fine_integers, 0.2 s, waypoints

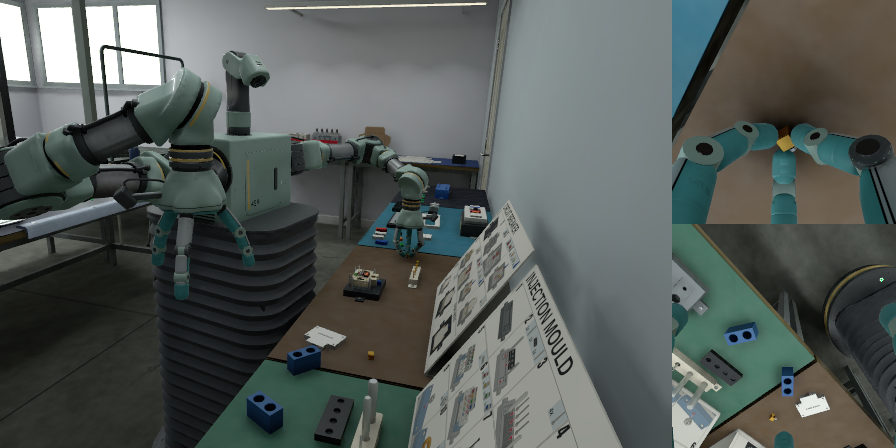R 314 -477 241, 0 0 -100, -49 87 0, 142, tips 0 -82 147, 71 41 147, -71 41 147. L 392 402 20, 0 0 -100, 96 -26 0, 12, tips 0 15 146, 13 -7 146, -11 -6 147. Base. Camera 763 -942 485, -41 87 -26, 90 44 4
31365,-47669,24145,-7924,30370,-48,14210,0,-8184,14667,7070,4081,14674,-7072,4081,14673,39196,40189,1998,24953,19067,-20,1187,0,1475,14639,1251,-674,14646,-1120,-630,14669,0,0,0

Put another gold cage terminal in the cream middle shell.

31342,-47699,24132,-7923,30365,-29,14210,0,-8180,14669,7068,4079,14675,-7068,4079,14675,38244,35281,5998,21524,22866,-29,770,0,1392,14628,1154,-704,14651,-959,-550,14587,-19,59,2
